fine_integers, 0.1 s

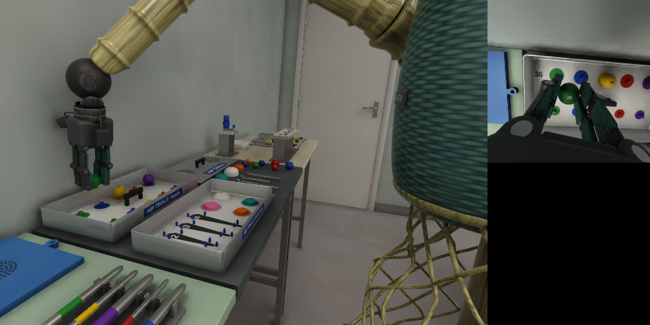R 872 44 101, 12 -5 -99, -35 -94 1, 33. Base. Camera 403 613 320, 17 -95 -25, -98 -18 4
87159,4424,10080,30543,-5479,1937,3290,0,0,0

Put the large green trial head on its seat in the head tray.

88811,6594,9050,30596,-5473,2057,3140,2,0,-2
